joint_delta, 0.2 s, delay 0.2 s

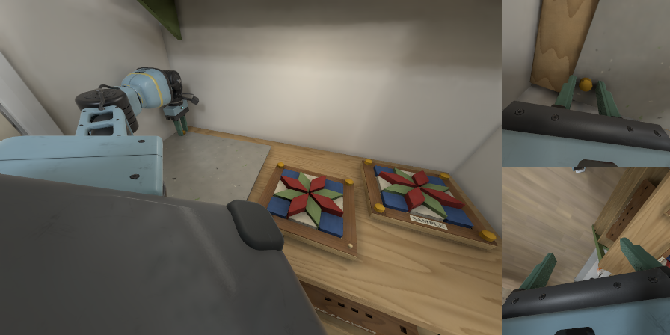R joints 158 35 -86 108 -56 102 -102, 412 -132 1062, 0 0 -100, 0 100 0, 110. L joints 113 107 -80 49 -86 91 -89, 158 855 844, 1 0 -100, -52 -85 -1, 35. Torso joints 291. Base. Head 68 39. Camera 181 80 1203, 29 72 -63, 93 -37 0

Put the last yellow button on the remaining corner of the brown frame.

L500500500500500500500465 B500500500 E499500
